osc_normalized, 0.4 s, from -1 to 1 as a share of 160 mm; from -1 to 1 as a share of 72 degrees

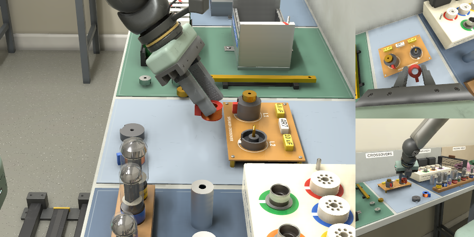R 495 180 81, 59 -18 -79, -30 -96 0, 34. Camera 457 -603 531, -2 85 -53, 100 2 0

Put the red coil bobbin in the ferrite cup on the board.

[0.385, -0.168, -0.011, 0.003, -0.001, 0.084, 0.52]
